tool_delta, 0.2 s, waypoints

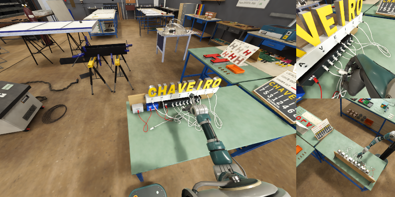R 295 647 506, -49 78 40, 82 25 52, 1, tips 17 34 107, 19 56 108, 7 45 64, -10 42 58, -22 41 52. Base. Head -11 46. Camera 794, 0 72 70, 100 0 0

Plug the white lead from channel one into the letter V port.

R557536521481511533499t500503498i500495497m500500501r500500500l501500500 B500500501 E500500
